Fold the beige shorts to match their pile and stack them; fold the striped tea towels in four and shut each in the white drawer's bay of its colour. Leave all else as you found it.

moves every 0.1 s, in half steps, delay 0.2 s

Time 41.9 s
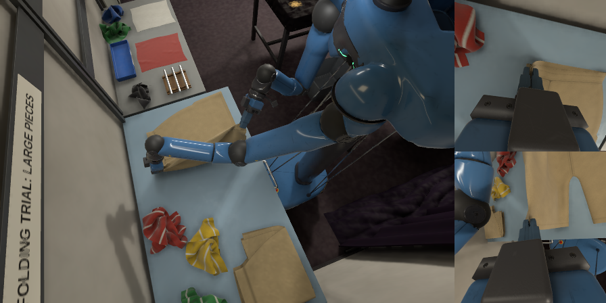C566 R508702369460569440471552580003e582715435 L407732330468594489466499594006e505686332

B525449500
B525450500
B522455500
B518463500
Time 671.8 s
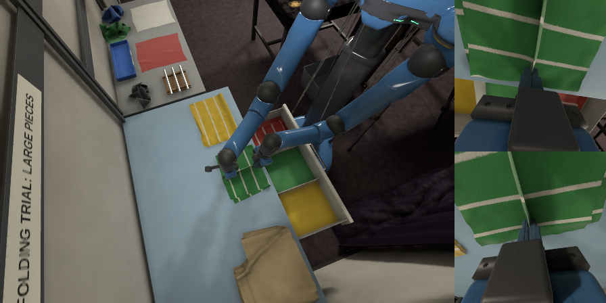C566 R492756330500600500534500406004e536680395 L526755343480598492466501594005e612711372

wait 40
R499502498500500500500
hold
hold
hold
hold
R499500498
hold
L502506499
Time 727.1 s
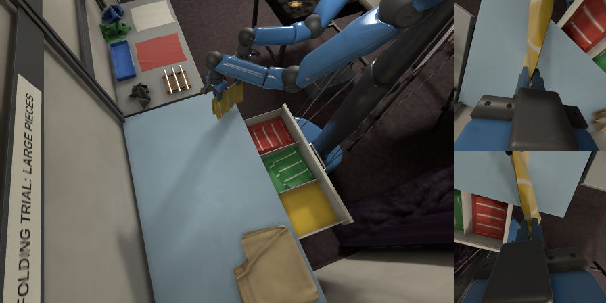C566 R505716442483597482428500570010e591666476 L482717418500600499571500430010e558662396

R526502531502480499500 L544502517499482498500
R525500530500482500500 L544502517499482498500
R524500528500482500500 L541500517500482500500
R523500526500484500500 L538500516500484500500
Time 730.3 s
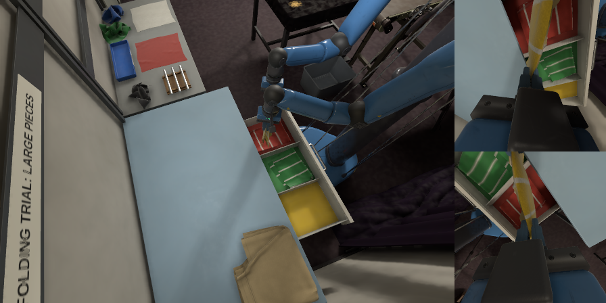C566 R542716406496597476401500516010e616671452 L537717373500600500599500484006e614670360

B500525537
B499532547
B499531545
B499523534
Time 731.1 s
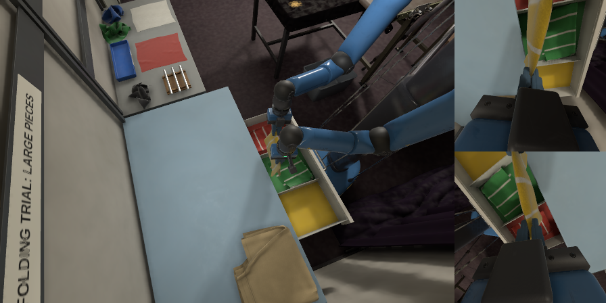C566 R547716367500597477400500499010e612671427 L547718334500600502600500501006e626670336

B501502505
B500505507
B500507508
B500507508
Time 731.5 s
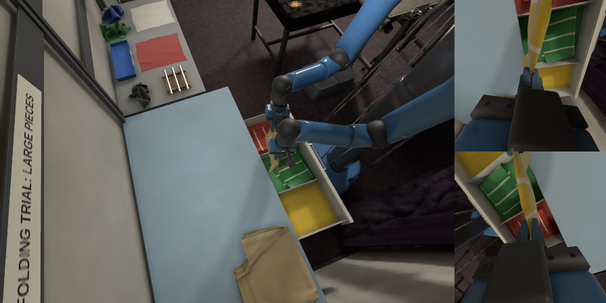C566 R545717371501597474400501498010e612671427 L546717338501600499600499502006e625670336

B500506509
B500506510
L498498505 B500507512
B500508513
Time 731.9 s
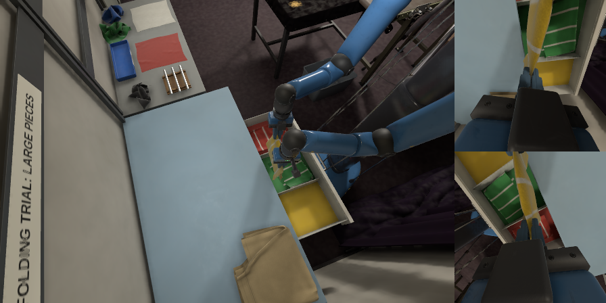C566 R548716362501597476400500496010e611671423 L549718329500600500600499504006e628670332

B500509514
B500510514
B500511514
B500510515
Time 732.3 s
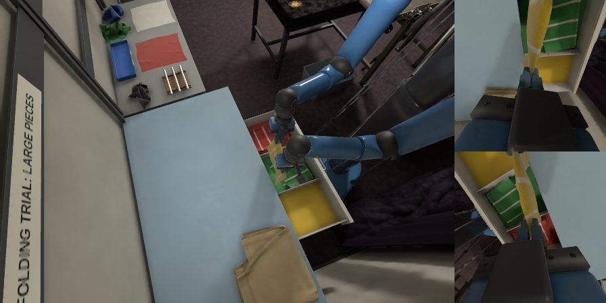C566 R549716355502597475400500492010e611671417 L552717322501600500600499508006e631670327

B500510516
B500510516
B500510516
B500510516
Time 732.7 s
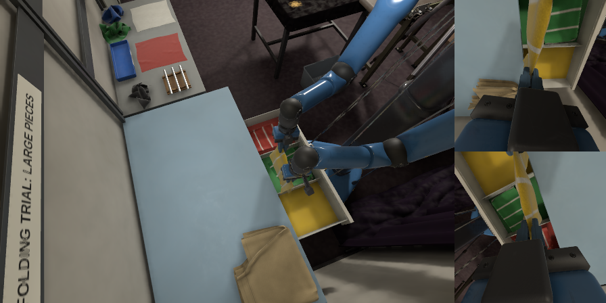C566 R552716345503597476401500487010e611671410 L557717312501600500599499513006e635670321

B500511516
B500511515
B500510515
B500509515
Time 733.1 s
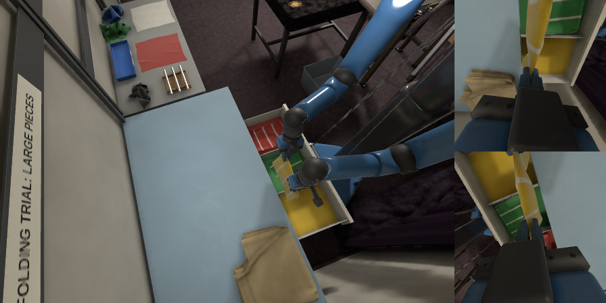C566 R556716335505597476402500482010e611671403 L562717303501600500598499518006e639670315

B500509514
B500509513
B500509512
B500508512
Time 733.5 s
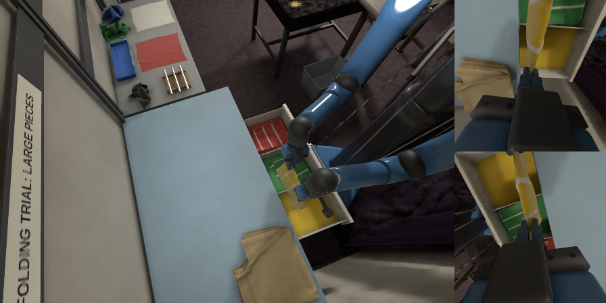C566 R559716326506597476403500478010e612671396 L567717294501600500598499522006e644670310

B500507511
B500506509
B500505508
B500504507
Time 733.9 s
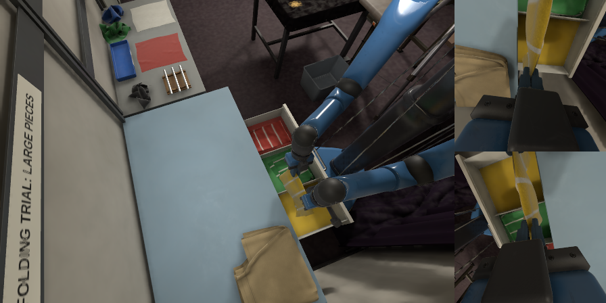C566 R563716319507597476403500474010e612671391 L571717287501600500597499526006e648670306

B500504506
B501503504
B501502503
hold
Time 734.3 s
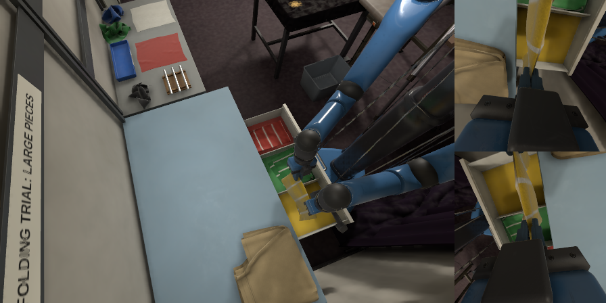C566 R565716314507597476404500472010e613671387 L574717283501600500596499528006e650670303

hold
hold
hold
hold
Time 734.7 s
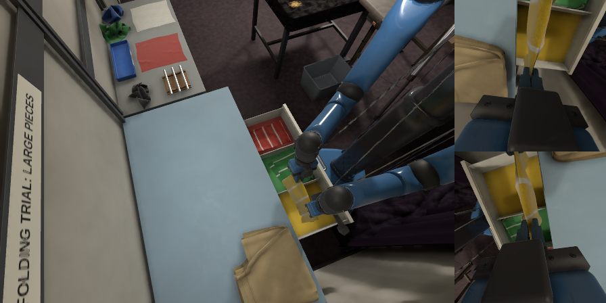C566 R565716313507597477404500472010e613671387 L575718282501600500596499528006e650670303

hold
hold
hold
hold
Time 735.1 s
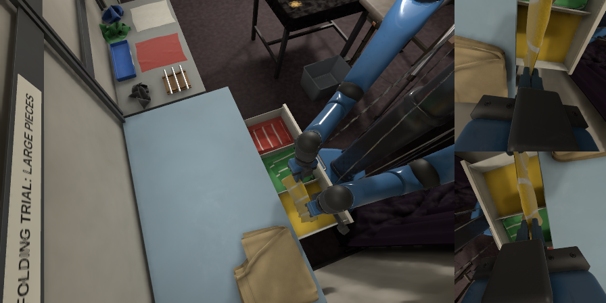C566 R565716313507597476404500472010e613671387 L575717282501600500596499528006e650670303

hold
hold
hold
hold
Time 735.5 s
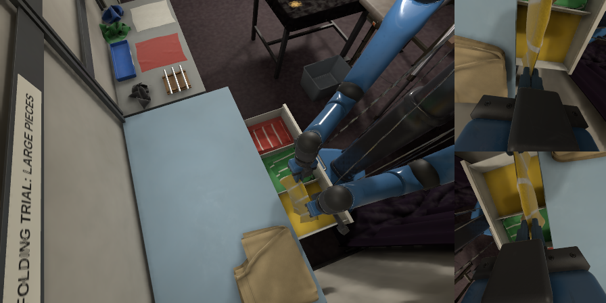C566 R565716313507597476404500472010e613671387 L575717282501600500596499528006e650670303

hold
hold
hold
hold
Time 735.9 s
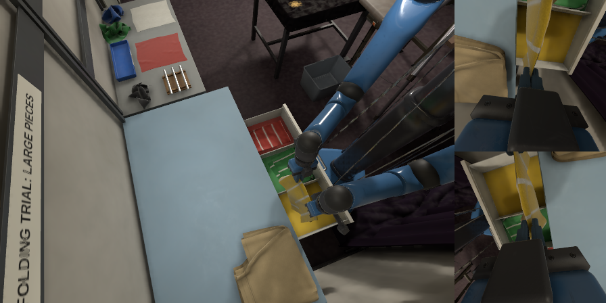C566 R565716313507597476404500472010e613671387 L575717282501600500596499528006e650670303

hold
hold
hold
hold
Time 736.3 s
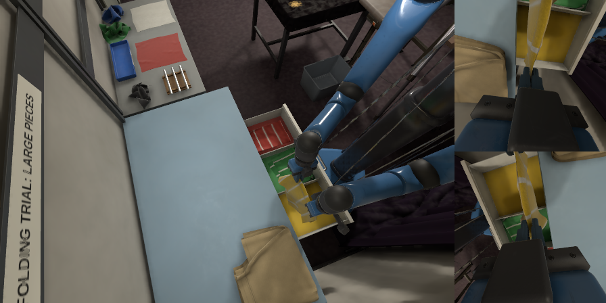C566 R565716313507597476404500472010e613671387 L575717282501600500596499528006e650670303

hold
hold
L500500500498500501500
hold
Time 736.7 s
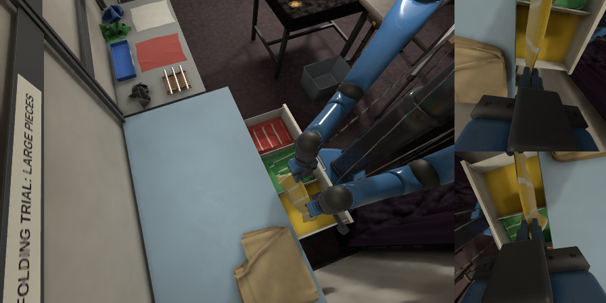C566 R565716313507597476404500472010e613671387 L575717282501600500596499528006e650670303

hold
hold
hold
L498498501
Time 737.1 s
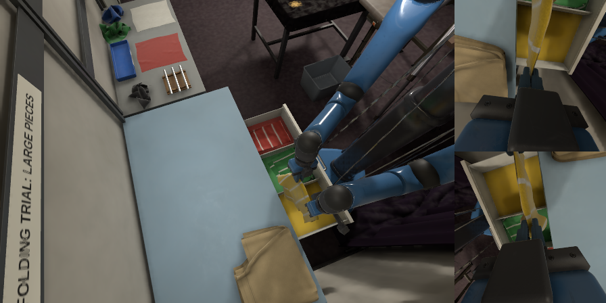C566 R565716313507597476404500472010e613671387 L574718282500600500596500528006e651670303

L503498501501500502500
hold
L500500500
hold
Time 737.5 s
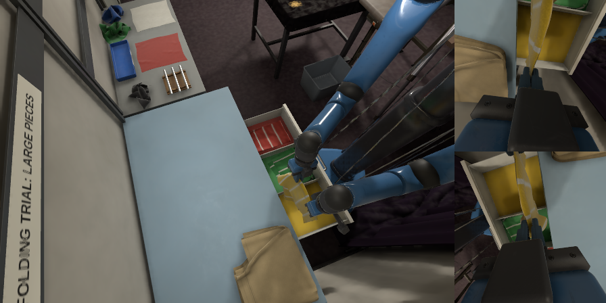C566 R565716313507597476404500472010e613671387 L575717282500600500596500528006e651670303

hold
hold
hold
hold
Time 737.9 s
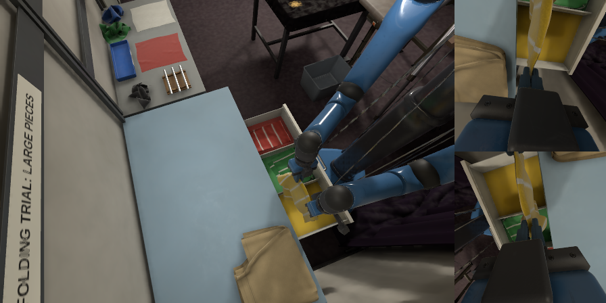C566 R565716313507597476404500472010e613671387 L574717282500600500596500528006e651670303

hold
hold
hold
hold
